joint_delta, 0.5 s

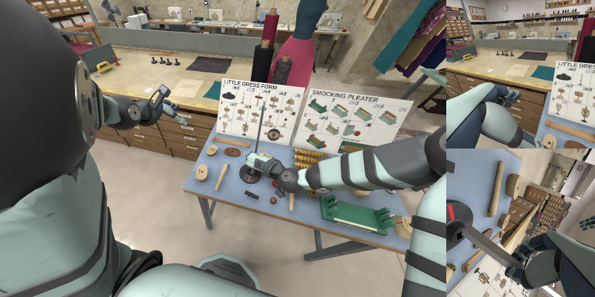R joints 131 8 19 122 -29 38 -124, 522 -2 143, 86 5 -50, -6 100 1, 8, tips 14 28 104, 21 49 105, 8 49 105, -8 36 47. L joints 170 -20 -42 134 -45 8 50, 481 262 322, 51 -50 -70, -71 -71 -1, 81, tips 13 10 103, 18 -89 104, 3 -89 105, -11 -90 102. Torso joints 734. Base. Head 15 49. Camera 129 21 614, 64 18 -75, 27 -96 0

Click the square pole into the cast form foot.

R468501495497454540435492t502526489i498492497m496487493r500499501 B500500500
